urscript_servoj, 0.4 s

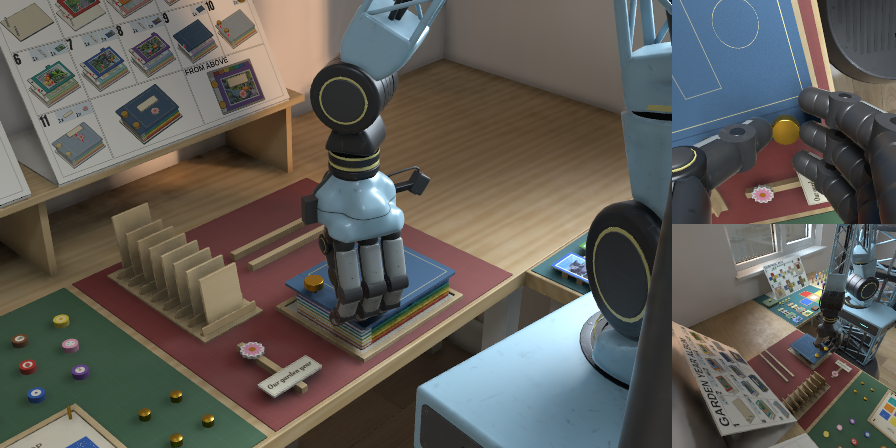R joints 19 13 38 143 -16 28 -134, 421 106 72, 0 0 -100, -97 23 1, 22, tips 0 -22 176, 30 20 178, 0 23 179, -30 19 178. Torso joints 361. Camera -335 735 747, 68 -54 -50, -62 -78 0
servoj([0.3302, 0.2254, 0.6581, 2.4968, -0.2858, 0.4851, -2.3385])
rq_move(219)
set_thumb([0.000, -0.022, 0.176])
set_index([0.030, 0.020, 0.178])
set_middle([0.000, 0.023, 0.179])
set_ring([-0.030, 0.019, 0.178])
set_torso([0.361])

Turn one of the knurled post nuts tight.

servoj([0.1994, 0.2006, 0.5135, 2.5013, -0.2037, 0.4725, -1.7551])
rq_move(247)
set_thumb([0.000, -0.015, 0.173])
set_index([0.030, 0.015, 0.177])
set_middle([0.000, 0.016, 0.177])
set_ring([-0.030, 0.015, 0.177])
